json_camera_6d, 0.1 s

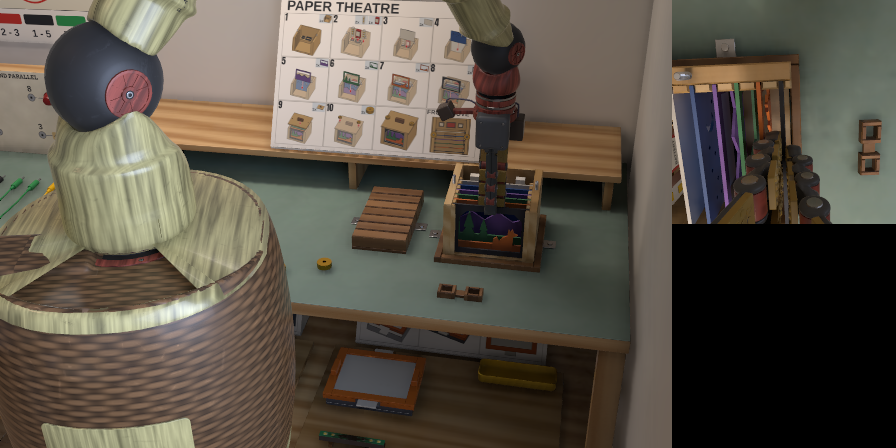R 263 -35 1543, 5 85 52, -25 51 -82, 2. Base. Camera 1708, -5 -85 -52
{"arm": {"position": [0.263, -0.035, 1.543], "rotation": [0.967, 0.090, -0.240, -0.252, 0.514, -0.820], "gripper": 0.002}, "base": [0.000, 0.000, 0.000]}

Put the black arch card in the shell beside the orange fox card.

{"arm": {"position": [0.263, -0.039, 1.540], "rotation": [0.966, 0.090, -0.241, -0.252, 0.515, -0.820], "gripper": 0.017}, "base": [0.000, 0.000, 0.000]}
